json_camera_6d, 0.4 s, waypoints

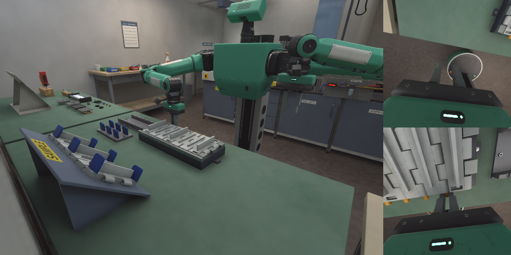R -90 -12 998, 0 92 38, -76 -25 61, 11. L 356 -69 695, 0 92 38, -76 -25 60, 26. Base. Camera 409, 0 -93 -38
{"right": {"position": [-0.090, -0.012, 0.998], "rotation": [-0.655, 0.289, -0.698, -0.756, -0.250, 0.606], "gripper": 0.011}, "left": {"position": [0.356, -0.069, 0.695], "rotation": [-0.654, 0.286, -0.700, -0.756, -0.251, 0.604], "gripper": 0.026}, "base": [0.000, 0.000, 0.000]}

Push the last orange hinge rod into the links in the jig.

{"right": {"position": [-0.091, -0.011, 0.996], "rotation": [-0.656, 0.285, -0.699, -0.755, -0.250, 0.606], "gripper": 0.000}, "left": {"position": [0.356, -0.069, 0.696], "rotation": [-0.654, 0.286, -0.700, -0.756, -0.250, 0.604], "gripper": 0.026}, "base": [0.000, 0.000, 0.000]}
